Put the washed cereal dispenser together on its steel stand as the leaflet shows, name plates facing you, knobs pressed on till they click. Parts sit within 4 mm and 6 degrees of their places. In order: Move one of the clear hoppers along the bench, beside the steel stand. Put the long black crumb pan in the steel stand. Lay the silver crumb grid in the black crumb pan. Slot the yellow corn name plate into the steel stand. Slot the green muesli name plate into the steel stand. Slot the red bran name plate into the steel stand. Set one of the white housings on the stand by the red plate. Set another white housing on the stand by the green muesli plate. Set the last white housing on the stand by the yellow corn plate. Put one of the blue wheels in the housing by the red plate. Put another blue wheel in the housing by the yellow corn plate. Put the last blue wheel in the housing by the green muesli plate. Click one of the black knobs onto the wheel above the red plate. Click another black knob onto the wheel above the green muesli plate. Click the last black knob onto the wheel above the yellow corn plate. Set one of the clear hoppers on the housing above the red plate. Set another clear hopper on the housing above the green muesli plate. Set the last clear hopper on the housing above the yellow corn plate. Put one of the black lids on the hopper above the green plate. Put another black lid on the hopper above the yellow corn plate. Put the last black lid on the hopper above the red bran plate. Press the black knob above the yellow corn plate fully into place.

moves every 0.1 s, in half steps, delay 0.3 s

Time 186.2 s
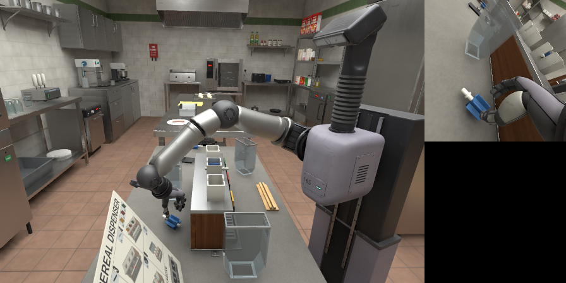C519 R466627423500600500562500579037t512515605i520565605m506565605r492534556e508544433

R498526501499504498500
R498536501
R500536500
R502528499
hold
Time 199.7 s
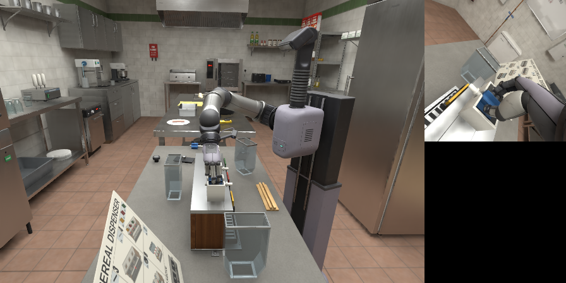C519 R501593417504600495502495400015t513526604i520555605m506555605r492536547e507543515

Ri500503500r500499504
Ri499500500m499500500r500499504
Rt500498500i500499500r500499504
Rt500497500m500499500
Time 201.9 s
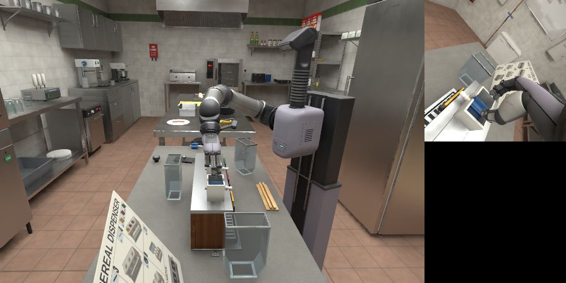C519 R501585417505600496502496400030t513518605i520561605m505561606r492534555e508540516

B473485501
R497506490 B488493500
hold
hold
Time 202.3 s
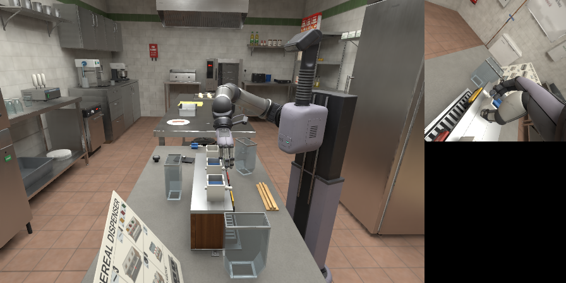C519 R513584432504600495503495400030t513518605i520561605m505561606r492534555e519540530

hold
hold
hold
hold
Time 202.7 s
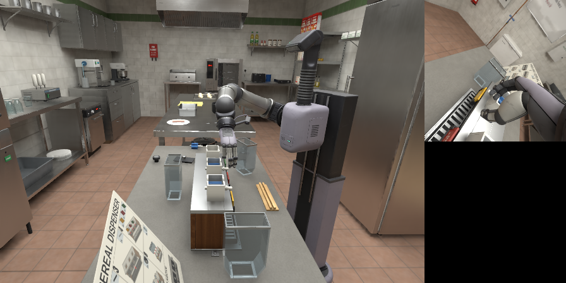C519 R514585434504600496503496400030t513518605i520561605m505561606r492534555e521540532

hold
R496496521500510500500t500496499i500504500m500504499
R491492547500524500500
R483486585500540500500t500497500m500503500
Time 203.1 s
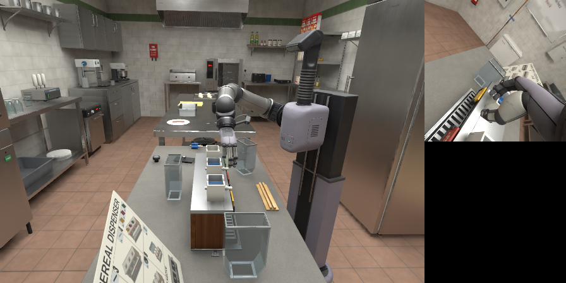C519 R515585434504600495503495400030t513518605i520561605m505561606r492534555e521540533

R474482613501554502500
R469480637501566502500e537414622
R465478653503574501500e554414626
R464478663502580499500e566422624
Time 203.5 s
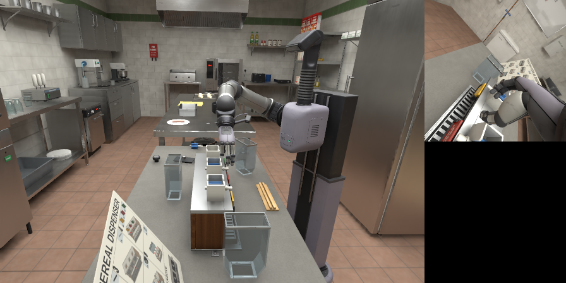C519 R513584440504600495493495400037t513514604i520564605m505564605r492534555e521536539

R463476666502582499500e575432619
R463478666502582499500e577446610
R462482664502582499500e576460601
R458486657503580498500e559484595
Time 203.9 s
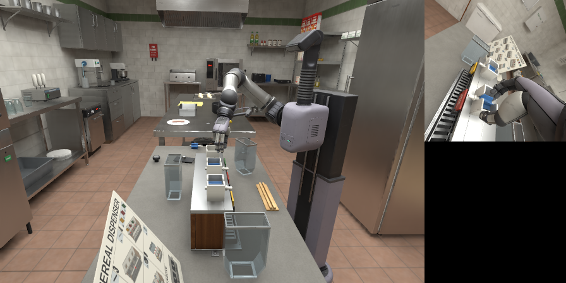C519 R507581462501600495457496410038t513514605i520564605m505565605r492534555e528522558

R453490649504576500500e533516595
R442492646504576500500e504550597
R433496646504578500500e489574595
R430498653504582500500e487586591
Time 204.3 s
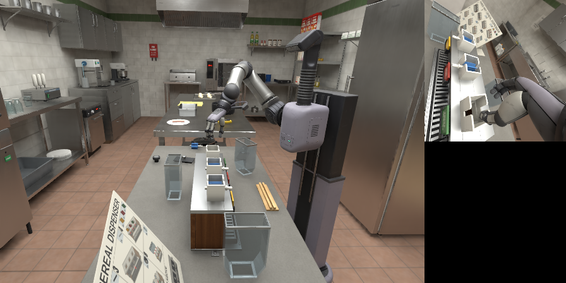C519 R501578488500600494422496437038t513514605i520564605m505565605r492534555e540515575

R436498659504582500500e492590586
R449498665504582500500e500594583
R461498667503580498500e507596579
R475504670503580498500e514600575
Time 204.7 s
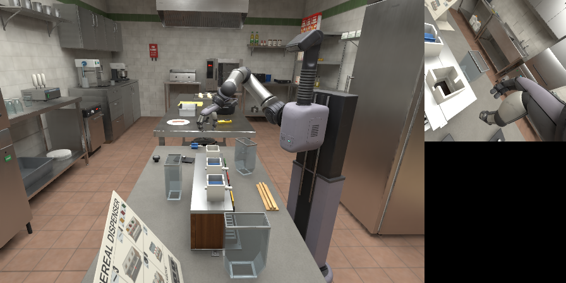C519 R493577508499600496405497468038t513514605i520564605m505565605r492534555e540524591

R485512671503580498500e521598567
R488524665503578498500e525592557
R489534658503578498500
R482550650503578498500
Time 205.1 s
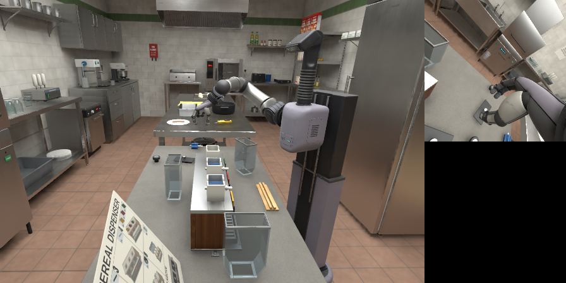C519 R484577537498600497401498516038t513514605i520564605m505565605r492534555e541540604

R475566647503580498500
R469582644502582496500
R468594642502582496500
R468602639502584496500
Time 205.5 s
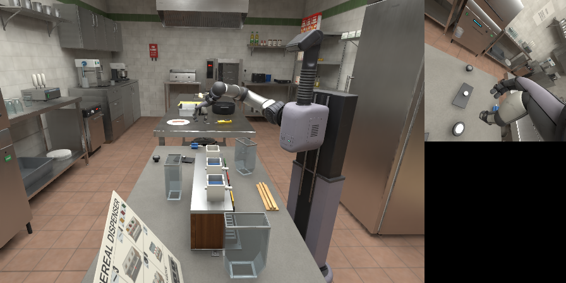C519 R482582562497600498417499555038t513514605i520564605m505565605r492534555e545553612

R467604638502584496500
R469604637502584496500
R468602635502582496500
R472594626503576498500
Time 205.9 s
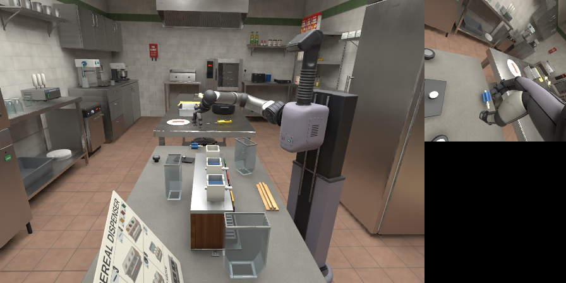C519 R477596584498600499448500585038t513514605i520564605m505565605r492534555e547562614

R474582610502566499500
R483566582503548501500
R489552553503532501500
R495548526
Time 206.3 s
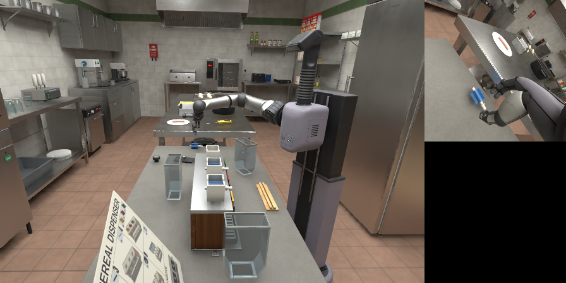C519 R472612605500600499489501599038t513514605i520564605m505565605r492534555e544560612

R497548511501508502500
R500540504
R501526502
R502514499
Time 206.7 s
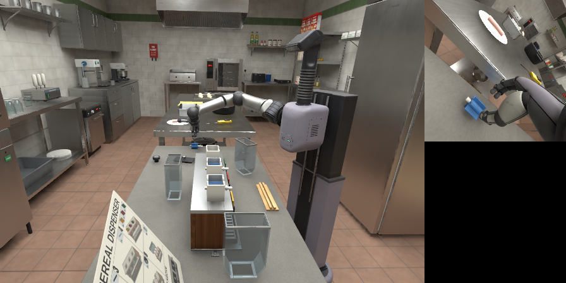C519 R469622616500600500511500599038t513514605i520564605m505565605r492534555e538558608

hold
hold
hold
R502498499
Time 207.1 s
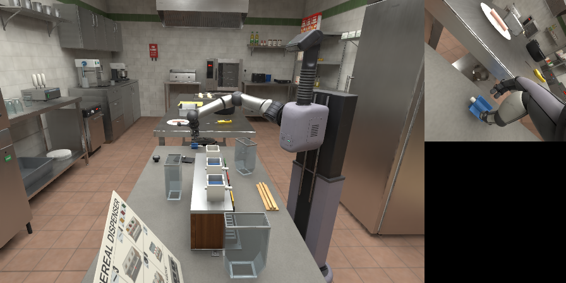C519 R469628616500600500513500599038t513514605i520564605m505565605r492534555e537558607

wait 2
R507510500500496500500
R513522502502494499500
R513532502
R510534501500496500500
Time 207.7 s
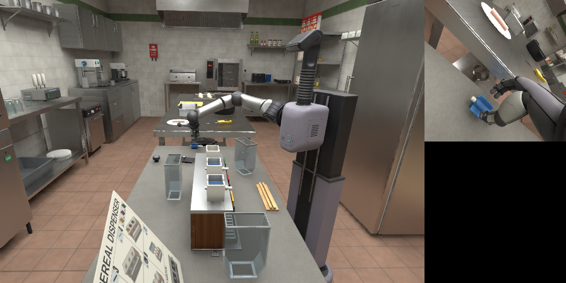C519 R469628616500600500513500599038t513514605i520564605m505565605r492534555e537558607

R504526500
R502516499
hold
hold
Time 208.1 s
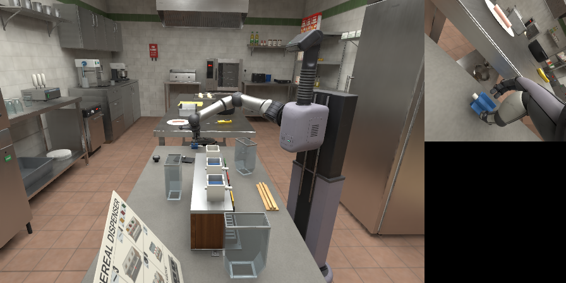C519 R471633617500600500510500600038t513514605i520564605m505565605r492534555e537560608

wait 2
Rt500506500i500496501m500495500
hold
Rt500506500i500495500m500494500
Rt500505500i500493500m500494500
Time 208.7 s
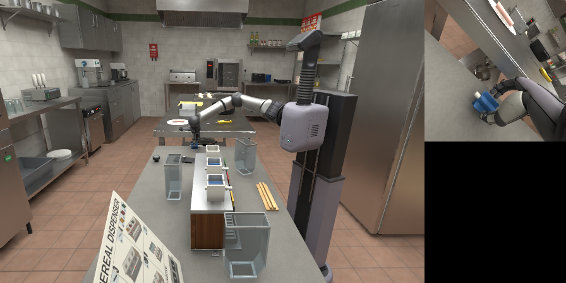C519 R471634617500600500510500600038t513514605i520564605m505565605r492534555e537560607

Rt500505500i500493500m500494500
Rt500505500i500494500m500494500
Rt500505500i500493500m500494500
Rt500500499i499493500m500496500
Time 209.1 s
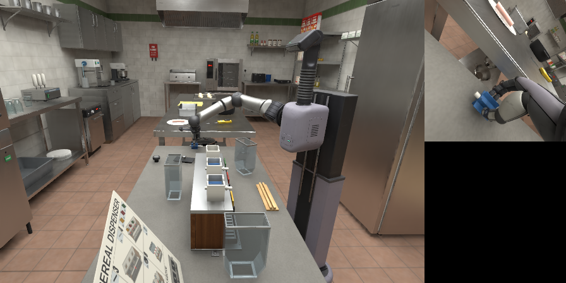C519 R471634617500600500510500600025t513521605i520558606m505558606r492534555e537560607

Rt500505499i499497499m500498499
Rt501512497i499497498m500497498r500500499
Rt502518495i499495497m499495497r500500497
Rt501515495i499494498m499494497
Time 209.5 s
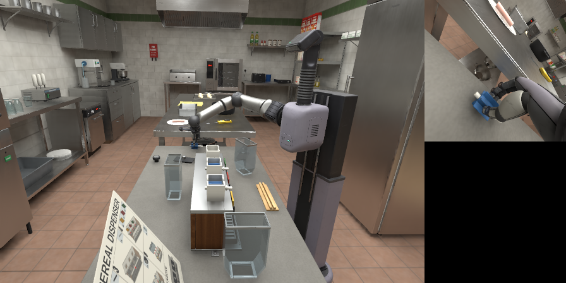C519 R471634617500600500510500600016t513523605i521552606m506552606r492534555e537560607

Rt501513496i499492498m499493497r500500498
Rr500500498
Rr500500498
Rm500493497r500500498
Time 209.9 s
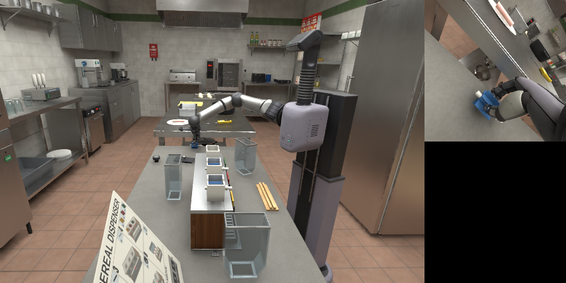C519 R471635617500600500510500600011t513528604i520552605m505552605r492534553e537560607

hold
Rr500500498
hold
hold
R501498497r500501499
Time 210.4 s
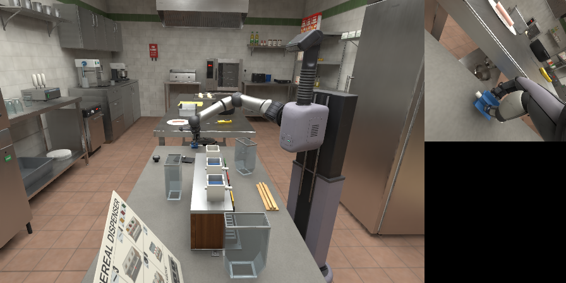C519 R471635617500600500510500600011t513527604i520551606m505551605r492534549e537560607

hold
hold
Rr499501499
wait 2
R502476496
R503450489
R507420473
R512402453500498500500
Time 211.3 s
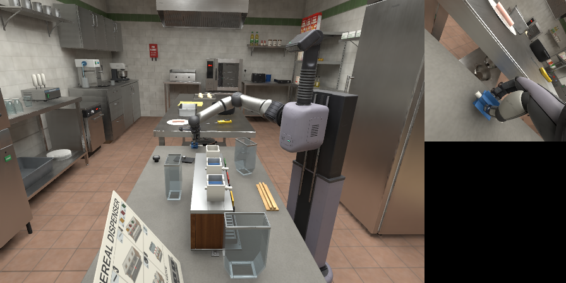C519 R471634617500600500510500600011t513527604i520551606m505551605r491536547e537560607

R517390434
R517384423502496499500e509482504
R518382417502496499500
R520382412
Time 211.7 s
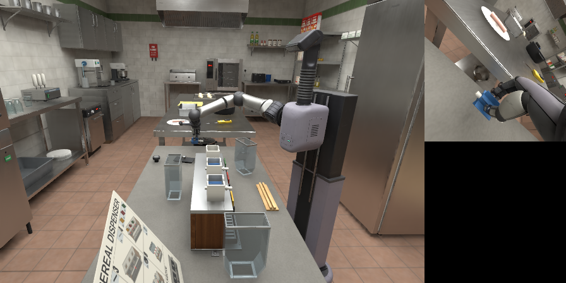C519 R472623612500600500509500600011t513527604i520551606m505551605r491536547e539559609

R522384411500496500500
R521384409e488438472
R521390406499496498500e487422461
R522394399e490402448
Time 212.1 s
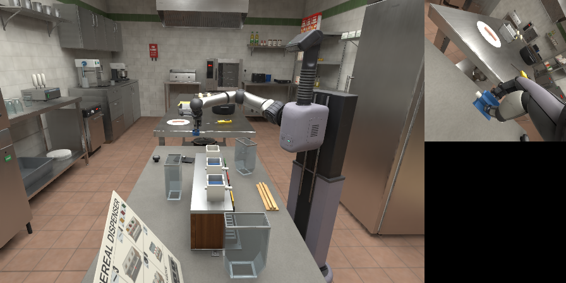C519 R474605599500600500507500600011t513527604i520551606m505551605r491536547e541555609

R524406391499496498500e492392435
R526416383e497384420
R530434373500496500500t500512496i498492497e501386407
R531448368e504390393
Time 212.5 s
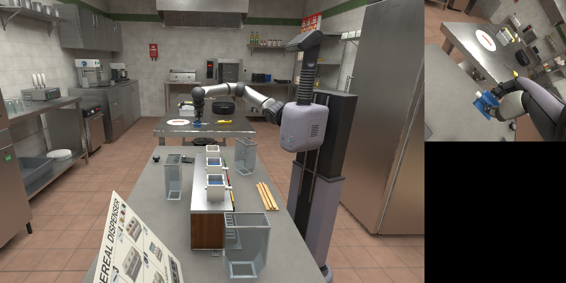C519 R477588585500600500505500600011t513527604i520551606m505551605r491536547e539544604

R533466362e502410390
R532480361500498500500e496432391
R532492358499496498500e494446387
R532498358
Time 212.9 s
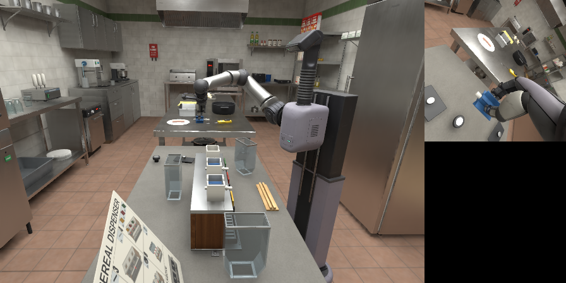C519 R482577565500600500503500600011t512527604i519551605m505551605r491536547e539526591

R533498355499496498500e496466384
R533500355498496501500e502474381
R533498355498496501500e509478374
R533500355e514486374
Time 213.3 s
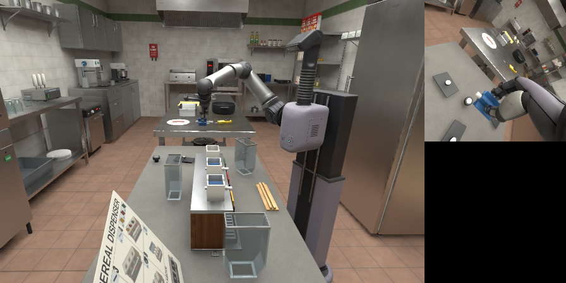C519 R486576546500600501502499600011t512527604i519550605m505551605r491536547e538516573

R534498357500496500500e517494372
R534500357e520504372
R534500357500496500500e524514372
R532500358e525524376
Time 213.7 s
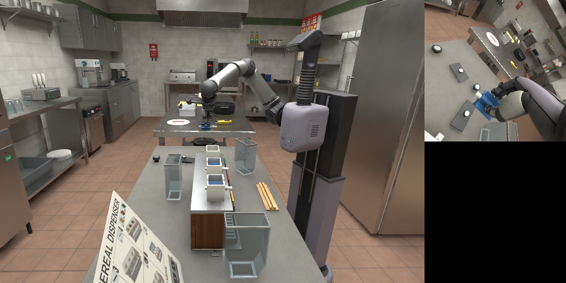C519 R491576521500600500500500600011t512527604i519550605m505551605r491536547e539512553

R530500371498496501500e519532391
R526500387
R519504422
R512512453499498498500
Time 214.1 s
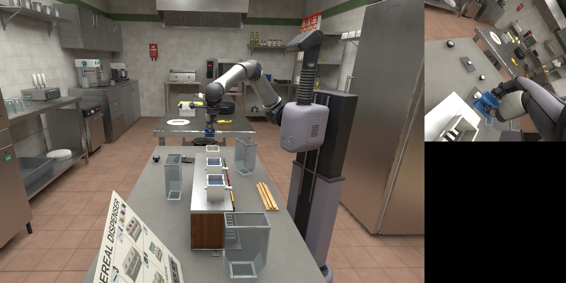C519 R496576498500600501498499600011t512527604i519550605m505551605r491536547e542514533

R507526480
R503540494
R502536499
R502526499
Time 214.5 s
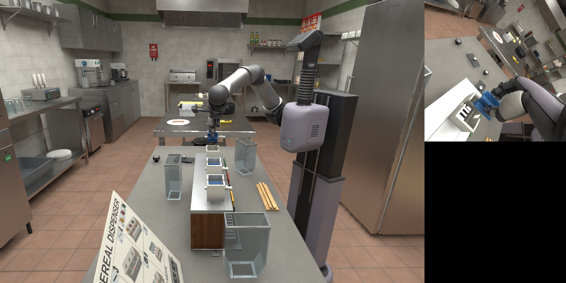C519 R499577486500600501497499600011t512527604i519550605m505551605r491536547e544519521

hold
R503506501
hold
hold
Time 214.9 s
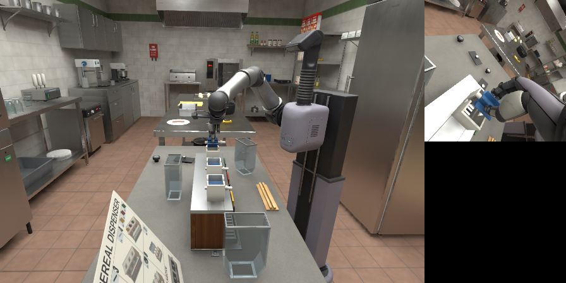C519 R499583485501600500496500600011t512527604i519550605m505551605r491536547e543520520

hold
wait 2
R504498500503504512500
R507500500506508522500
R510502501507508524500
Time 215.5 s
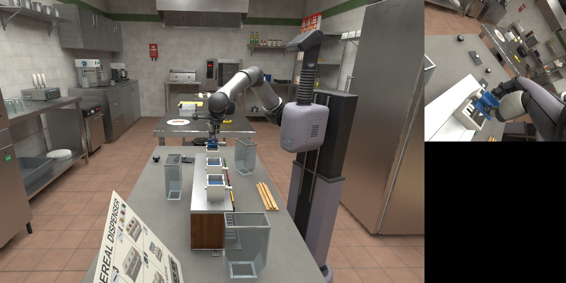C519 R499583485501600500496500600011t512527604i519550605m505551605r491536547e543520520

R510506501506506518500
R509506499
R507508500
R504508500500500500500
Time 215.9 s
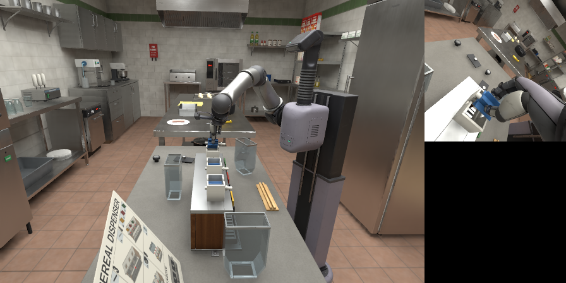C519 R499583486493600503499497600011t512527604i519550605m505551605r491536547e545519519

R503510501500500496500
R497512499501500486500
R493514500501500478500e466526501
R491520501501500478500
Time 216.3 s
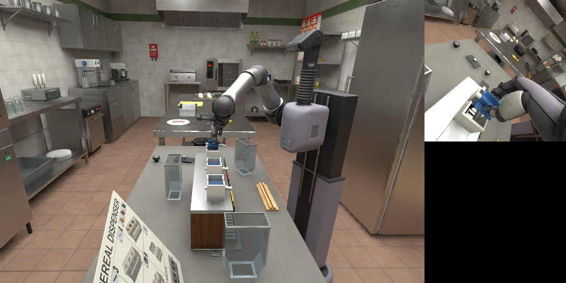C519 R500585486489599504501496600011t512527604i519550605m505551605r491536547e547519518

R493524500
R497528499500500493500t502512497m500494498
R500528500
R502526499
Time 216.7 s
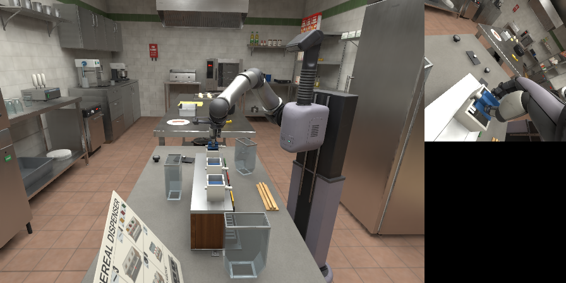C519 R499587486498600504500496600011t512527604i519550605m505551605r491536547e543522518

R503522501
hold
hold
hold
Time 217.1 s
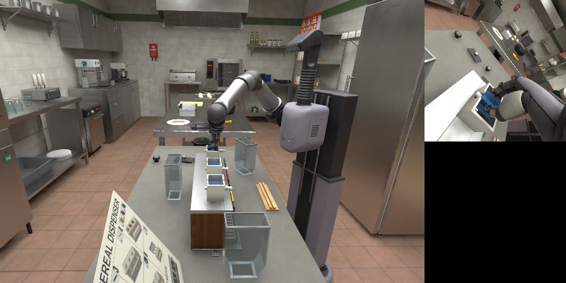C519 R499592486501600505500495600011t512527604i519551605m505551605r491536547e541524517

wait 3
R502496499t501506498i500496499m500497499
R501494497t499500500i500499500m500499500
R501492497t500499500i500501500m500501500
R501492497t500498500i499503500m500503500
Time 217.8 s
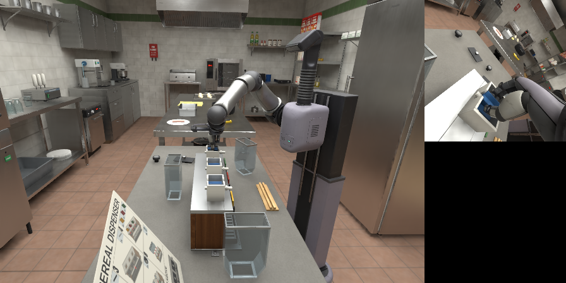C519 R499593486501600505500495600011t512527604i519551605m505551605r491536547e540525517

R501490497t500497500i500504500m500504500
Rt500493500i500508500m500508500r500499502
R502492499r500499504
Rr501499504
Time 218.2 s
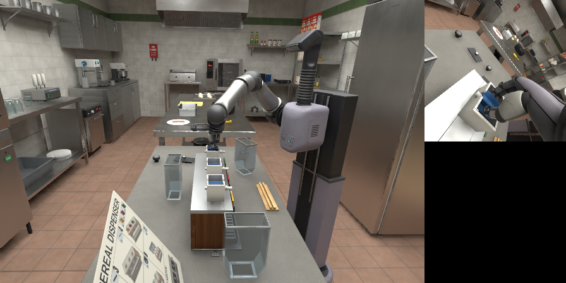C519 R499592485501600505500495600016t512524604i519553605m505554606r491536547e540525517

Rr501499505
Rr500499504
Rr500499504
Rr500500502
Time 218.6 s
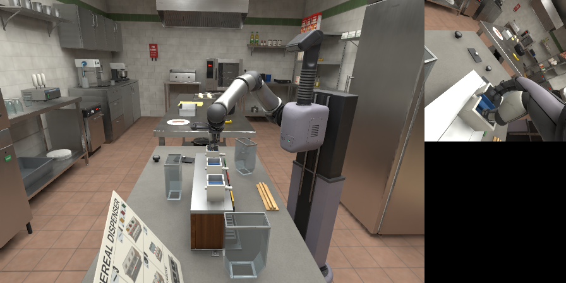C519 R499592485501600505500495600029t512518604i520560605m505561606r491535551e541525516

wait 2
R502486499
R502472499
R502460499
R503458501
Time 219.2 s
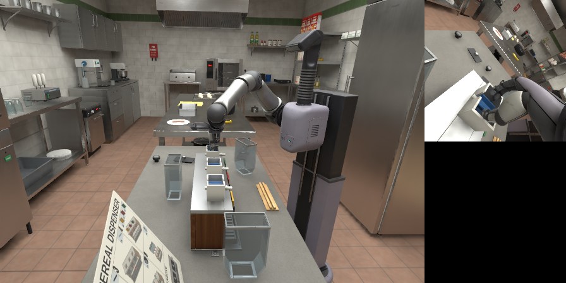C519 R499591485501600505500495600030t512518604i520560605m505561606r492534555e541525516

R503468501
hold
hold
hold
